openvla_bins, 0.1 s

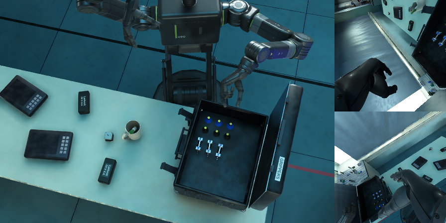R -79 -285 1536, 67 64 37, -74 65 20, 96, tips 15 -12 123, 21 106 124, 4 106 125, -13 107 122, -28 104 102. L 251 -31 1632, 4 100 0, 98 -4 -19, 19, tips 15 -23 125, 15 -71 126, 6 -43 74, -10 -40 66, -22 -39 60. Camera 2073, -5 -41 -91

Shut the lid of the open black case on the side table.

128 128 128 128 128 128 255 128 128 128 128 128 128 128 128 128 128 128 128 128 128 128 143 128 116 130 130 125 52 128 128 128 128 128 128 128 128 128 128 128 128 128 128 128
